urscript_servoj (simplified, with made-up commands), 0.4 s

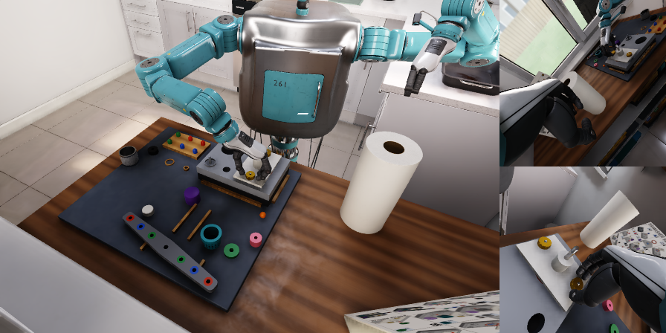R joints 85 37 -74 91 101 -67 -35, 505 -92 99, 0 0 -100, 9 100 0, 31, tips 15 24 124, 24 70 125, 6 70 125. L joints 127 89 -77 134 109 -85 22, 330 298 280, 0 0 -100, -87 50 1, 12, tips 17 -27 106, 18 -66 108, 7 -43 74. Torso joints 306. Base. Camera 1066 -28 650, -72 -9 -68, -14 99 2
right: servoj([1.4868, 0.6385, -1.2982, 1.5851, 1.7644, -1.1764, -0.6137])
right: rq_move(173)
right: set_thumb([0.015, 0.024, 0.124])
right: set_index([0.024, 0.070, 0.125])
right: set_middle([0.006, 0.070, 0.125])
left: servoj([2.2206, 1.5511, -1.3386, 2.3468, 1.9077, -1.4810, 0.3764])
left: rq_move(222)
left: set_thumb([0.017, -0.027, 0.106])
left: set_index([0.018, -0.066, 0.108])
left: set_middle([0.007, -0.043, 0.074])
set_torso([0.306])
set_base([0.000, 0.000, 0.0000])

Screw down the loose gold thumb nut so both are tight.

right: servoj([1.4949, 0.5488, -1.2826, 1.4130, 1.8938, -1.3426, -0.9630])
right: set_thumb([0.015, 0.023, 0.124])
right: set_index([0.024, 0.069, 0.125])
left: servoj([2.2196, 1.5519, -1.3395, 2.3473, 1.9072, -1.4798, 0.3759])
left: rq_move(221)
left: set_thumb([0.017, -0.027, 0.107])
left: set_middle([0.007, -0.044, 0.074])
set_base([0.000, 0.000, -0.0001])
